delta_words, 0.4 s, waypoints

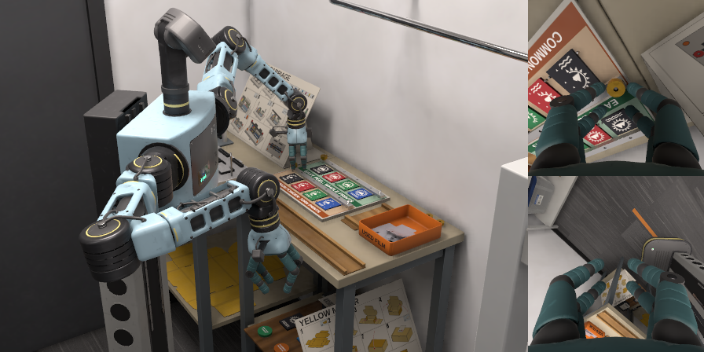R 14 827 1190, 17 98 -4, -96 17 23, 30, tips 19 -23 131, 19 23 131, -19 23 131, -19 -23 131. L 101 987 2115, 6 100 0, 8 0 100, 28, tips 19 22 131, 19 -22 132, -19 -21 131, -19 21 131. Base. Camera 1018, -1 44 90, 100 2 0

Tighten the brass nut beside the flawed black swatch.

R near 1 tipaway 0 open 1t500500500i500501501m500500500r500499499 L away 8 ccw 24 tipleft 1 close 1i500500500m500500500r500499499 B500500500
